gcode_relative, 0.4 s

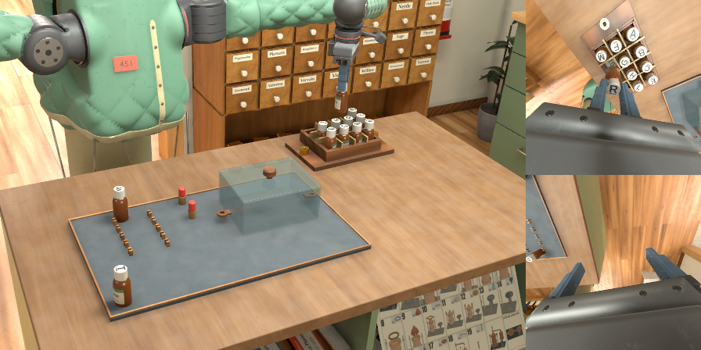R 598 -619 284, 0 0 -100, 0 -100 0, 110. L 523 412 179, 1 0 -100, 63 -78 0, 23. Base. Camera 1794 -727 861, -71 50 -50, 56 83 4

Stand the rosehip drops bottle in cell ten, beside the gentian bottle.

T1 G91 G1 X0.1 Y0.1 Z0.0
T2 G91 G1 X-1.6 Y3.2 Z-27.6 A0.0 B0.0 C0.0 S0.0
